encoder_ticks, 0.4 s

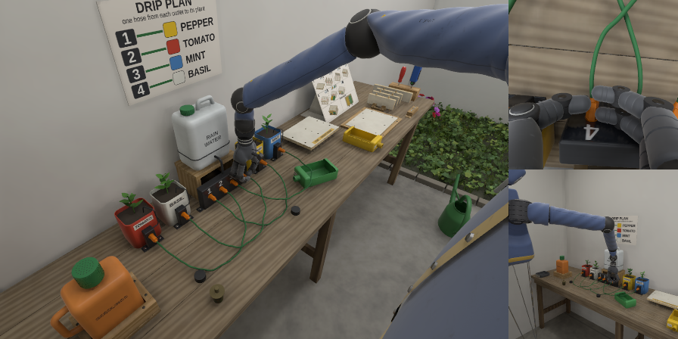R joints 84 27 -121 67 -56 7 35, 899 -274 804, 1 1 -100, -16 99 1, 3, tips 0 -15 159, 15 7 162, -15 14 160. Torso joints 866. Base. Camera 165 292 1566, 61 -51 -61, -65 -76 -2
2999,2354,671,2805,1416,2128,2443,3,0,-15,159,15,7,162,-15,14,160,866,0,0,2048

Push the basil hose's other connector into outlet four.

3000,2357,673,2810,1419,2123,2444,0,0,7,144,15,-13,147,-15,-4,149,866,0,0,2048
